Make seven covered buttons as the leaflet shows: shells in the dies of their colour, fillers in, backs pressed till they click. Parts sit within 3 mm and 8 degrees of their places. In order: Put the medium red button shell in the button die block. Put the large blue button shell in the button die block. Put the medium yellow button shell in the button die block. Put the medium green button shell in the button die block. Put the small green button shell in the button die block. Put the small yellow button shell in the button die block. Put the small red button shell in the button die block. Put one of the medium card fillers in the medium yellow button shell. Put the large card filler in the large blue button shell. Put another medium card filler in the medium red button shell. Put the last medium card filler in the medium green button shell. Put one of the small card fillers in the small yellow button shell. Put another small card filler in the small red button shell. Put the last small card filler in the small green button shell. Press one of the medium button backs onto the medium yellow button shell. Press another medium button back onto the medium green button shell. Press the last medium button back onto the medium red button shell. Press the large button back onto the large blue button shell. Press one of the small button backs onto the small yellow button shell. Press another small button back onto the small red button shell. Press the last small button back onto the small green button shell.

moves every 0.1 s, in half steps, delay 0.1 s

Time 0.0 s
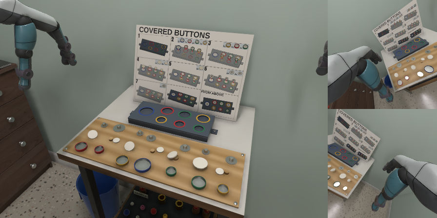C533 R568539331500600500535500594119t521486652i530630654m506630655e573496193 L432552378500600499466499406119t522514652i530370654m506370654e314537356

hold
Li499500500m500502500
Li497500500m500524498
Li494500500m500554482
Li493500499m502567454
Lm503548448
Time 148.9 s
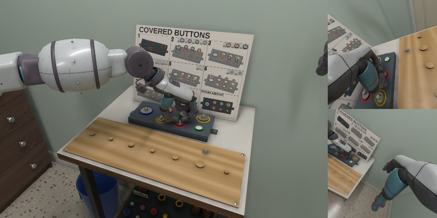C533 R568539331499600500535500594119t521486652i530630654m506630655e573496193 L513614408507600499401506487000t524458633i527430635m508444579e376555373

L513470475500496500500t500506500i499492500m500501506e503468499
L528476451500494500500t500507501i499491500m500502509
L541488430500494500500t500505501m500502509
L547494420500494500500t500501501m500500507
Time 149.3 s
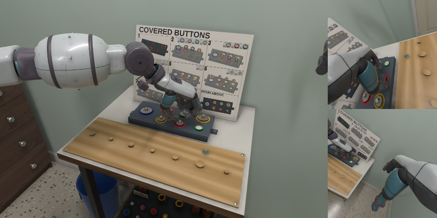C533 R568539331500600500535500594119t521486652i530630654m506630655e573496193 L517609401507600500402507484009t524464633i526422635m508446586e377549372

L550498413500496500500t500499500m500499505e536472496
L550504415500496500500e539472495
L541514429500496500500t500499500m500500502
L533528444500494500500m500500501
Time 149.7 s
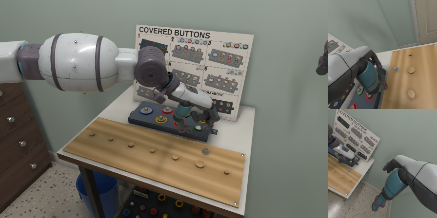C533 R568539331500600500535500594119t521486652i530630654m506630655e573496193 L527609385507600500402507480010t524464633i526421635m508446592e385545372

L520530467
L511528485500498500500
L503520497
L500512500
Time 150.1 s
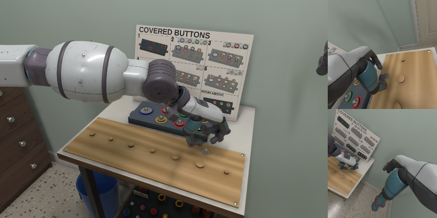C533 R568539331500600500535500594119t521486652i530630654m506630655e573496193 L530614379507600501403507478010t524463633i526421635m508446593e388546371

hold
L500502500
hold
hold
hold
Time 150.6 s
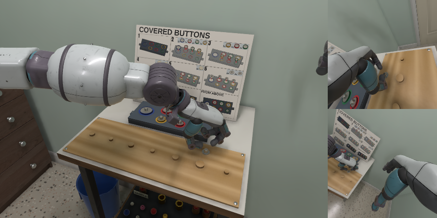C533 R568539331500600500535500594119t521486652i530630654m506630655e573496193 L530615379507600501403507478010t524463633i526421635m508446593e388547371

L500510500t500497500i500504500
L500518500t500496500i500505500e500502500
L500518500t500496500i500505500
L500510500t500497500i501505500
L500506500t500497500i501505500
